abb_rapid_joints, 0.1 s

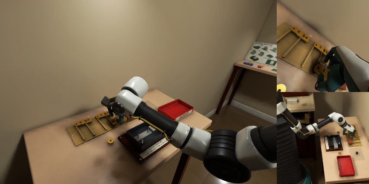R joints 21 13 83 -3 -71 26, 547 -364 895, -1 0 -100, 89 -45 -1, 22, tips 17 21 107, 17 72 107, 6 44 74, -10 40 66, -22 39 60. Torso joints 429. Base. Camera 276 65 1313, 33 -82 -47, -90 -42 9
MoveAbsJ [20.9,12.8,83.5,-3.4,-71.1,25.8], vmax, fine, tool0;
g_MoveTo 21.7;
Set_thumb [16.9,21.5,106.6];
Set_index [16.8,72.5,107.4];
Set_middle [6.4,43.9,73.7];
Set_ring [-9.8,40.0,66.0];
Set_little [-21.6,38.7,59.7];
Set_torso [428.6];
Set_base [0.0,0.0,0.0];

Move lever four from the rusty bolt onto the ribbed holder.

MoveAbsJ [20.8,12.8,83.2,-3.2,-70.8,25.6], vmax, fine, tool0;
g_MoveTo 21.6;
Set_thumb [16.6,21.7,106.8];
Set_middle [6.4,44.1,73.5];
Set_ring [-9.8,40.2,65.6];
Set_little [-20.6,38.8,59.7];
